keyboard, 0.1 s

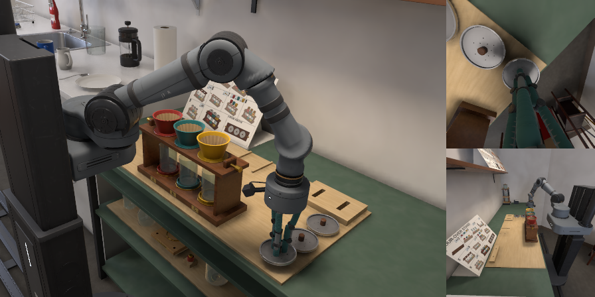R 173 669 771, 0 100 0, 55 0 -84, 15. Base. Camera 1500, 2 46 89, 100 -5 0

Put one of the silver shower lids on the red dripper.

> r24 x5
